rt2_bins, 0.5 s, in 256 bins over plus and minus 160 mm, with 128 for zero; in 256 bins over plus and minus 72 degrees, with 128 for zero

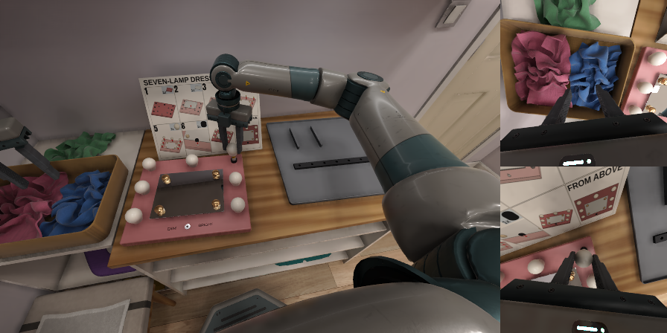R 617 -127 99, 0 0 -100, -61 -79 0, 42. L 611 413 155, 0 0 -100, 12 -99 0, 60. Base. Head -19 49. Camera 130 -24 571, 62 -21 -76, -33 -95 0

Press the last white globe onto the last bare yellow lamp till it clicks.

0 128 128 118 128 128 128 191 128 128 128 128 128 128 136 128 128 128 128 128
